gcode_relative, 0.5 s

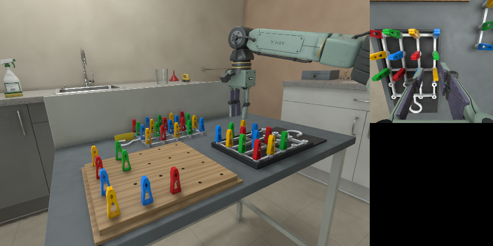R 809 -49 118, 1 0 -100, 92 39 1, 34. Camera 146 228 281, 96 -11 -27, -13 -99 -4

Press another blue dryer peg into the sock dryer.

G91 G1 X-83.0 Y84.8 Z6.5
